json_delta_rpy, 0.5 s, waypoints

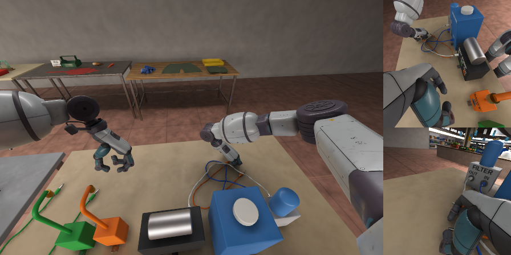R 605 -315 848, 18 -34 -92, -88 -47 0, 13, tips 24 34 133, 26 82 135, 9 54 93. L 449 257 1075, -40 32 -86, -14 90 41, 10, tips 24 -37 133, 26 -80 135, 9 -54 93. Base. Camera 126 -10 1547, 75 -9 -65, -11 -99 0

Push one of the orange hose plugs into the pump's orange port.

{"right": {"position": {"x": -5.6, "y": 8.9, "z": -10.8}, "rotation": {"roll": 0.0, "pitch": -0.2, "yaw": 0.1}, "thumb": {"thumb_x": 0.0, "thumb_y": -0.2, "thumb_z": 0.0}, "index": {"index_x": -0.4, "index_y": 0.0, "index_z": -0.1}, "middle": {"middle_x": 0.0, "middle_y": 0.5, "middle_z": -0.5}}, "left": {"position": {"x": 0.0, "y": -0.1, "z": 0.0}, "thumb": {"thumb_x": -0.2, "thumb_y": -0.2, "thumb_z": 0.0}, "middle": {"middle_x": 0.0, "middle_y": -0.1, "middle_z": -0.7}}, "base": {"forward": -0.1, "left": 0.0, "turn_left": 0.0}}
